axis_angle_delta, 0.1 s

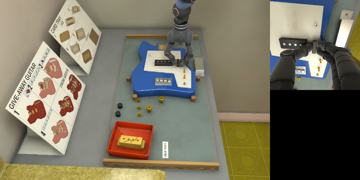R 727 -349 77, -1 1 -100, -96 -29 0, 14, tips 0 -19 175, 15 18 178, -15 18 178. Base. Camera 490 762 911, 29 -68 -67, -93 -35 -5

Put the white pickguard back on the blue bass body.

position: 0.0 0.0 0.4; rotation: -0.24 0.97 0.01 0.1; gripper: 1.6; thumb: 0.0 -0.2 0.1; index: 0.0 -0.1 0.0; middle: 0.0 -0.1 0.0
base: 0.0 0.0 0.0
